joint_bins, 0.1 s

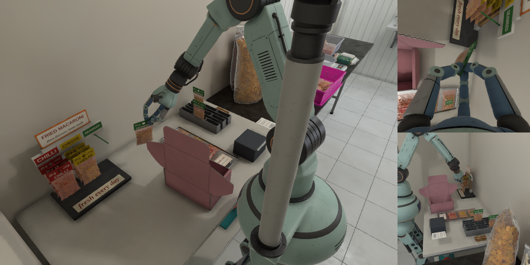R joints 6 21 118 66 37 -46, 503 84 256, 33 51 -79, 93 -31 19, 0, tips 0 -9 147, 6 5 146, -7 5 145. Torso joints 319. Base. Camera -147 589 837, 49 -61 -62, -77 -64 1

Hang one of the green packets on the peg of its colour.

118 134 120 125 128 129 0 128 128 128 128 128 128 128 128 128 128 128 128 128
